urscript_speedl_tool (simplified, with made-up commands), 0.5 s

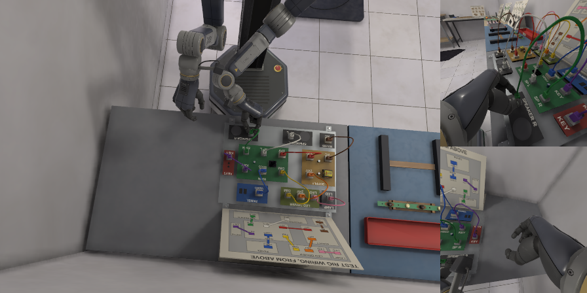R -67 971 360, 26 95 -15, -48 -1 -88, 17, tips 16 25 124, 15 69 125, 7 43 74, -10 40 66, -21 39 60. L 134 1153 353, 2 81 -58, -99 9 8, 1, tips 16 -34 124, 16 -57 126, 6 -45 63, -10 -43 56, -22 -42 51. Base. Camera 1206, 1 97 24, 100 -1 0

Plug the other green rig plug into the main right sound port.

right: speedl(in_tool([0.000, 0.000, 0.000, 0.00, 0.00, 0.00]), a=5)
right: rq_move(210)
right: set_thumb([0.000, 0.000, 0.000])
right: set_index([0.000, 0.000, 0.000])
right: set_middle([0.000, 0.000, 0.000])
right: set_ring([0.000, 0.000, 0.000])
right: set_little([0.000, 0.000, 0.000])
left: speedl(in_tool([-0.001, 0.002, 0.004, 0.01, -0.25, 0.05]), a=5)
left: rq_move(255)
left: set_thumb([0.000, 0.000, 0.000])
left: set_index([0.001, 0.002, -0.002])
left: set_middle([0.000, 0.000, 0.000])
left: set_ring([0.000, 0.000, 0.000])
left: set_little([0.000, 0.000, 0.000])
set_base([0.000, 0.000, 0.000])
